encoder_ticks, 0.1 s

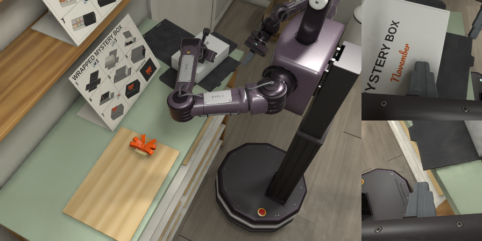R joints 70 99 -108 135 -29 8 -138, 304 -201 889, 22 64 -74, 95 -31 1, 0. L joints 81 36 -87 108 -50 7 -110, 442 -67 990, 0 -68 -74, -100 1 -1, 0. Torso joints 742. Base. Camera -48 1029 2192, 29 -49 -82, -86 -51 0
2848,3178,814,3580,1718,2135,479,0,2967,2460,1063,3272,1477,2126,797,0,742,0,0,2048

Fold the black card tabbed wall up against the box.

2851,3163,819,3578,1712,2127,495,0,2964,2456,1060,3267,1477,2123,795,0,741,0,0,2048
